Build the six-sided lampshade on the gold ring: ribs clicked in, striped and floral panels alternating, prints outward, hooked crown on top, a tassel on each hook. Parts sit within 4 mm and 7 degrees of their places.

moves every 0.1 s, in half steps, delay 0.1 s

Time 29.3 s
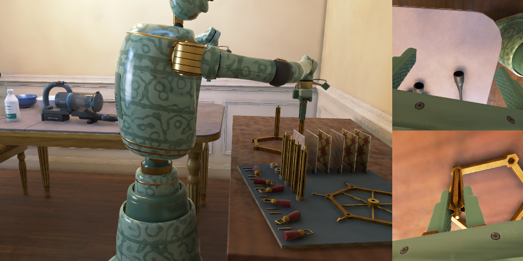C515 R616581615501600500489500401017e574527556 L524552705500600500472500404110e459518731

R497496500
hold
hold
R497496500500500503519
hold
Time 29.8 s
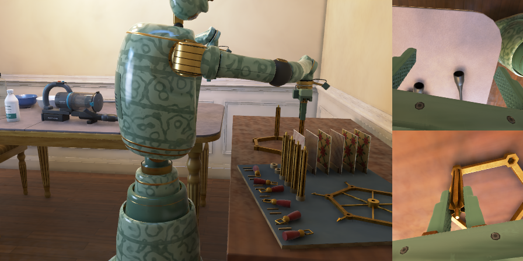C515 R616581615501600500489500401022e574527556 L524552705500600500472500404110e459518731

hold
R500500500500500500500
R502496499
R500480497
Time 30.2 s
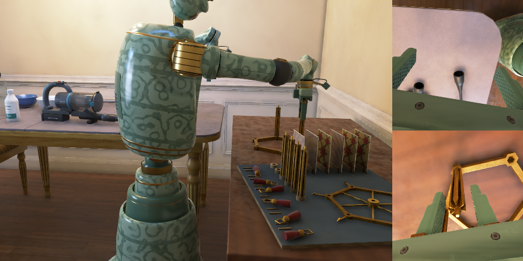C515 R616580615500600500489500401036e574527556 L524552705500600500472500404110e459518731

R500456497
R499426496
R494410484
R477432446499498498500
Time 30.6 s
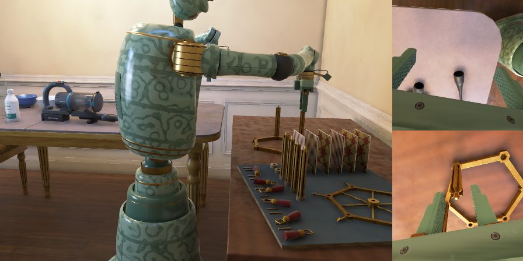C515 R615566614500600500489500401036e575519554 L524552705500600500472500404110e459518731

R460466405500494500500
R452490380500494500500
R448498376500494503500
R446502377500494503500
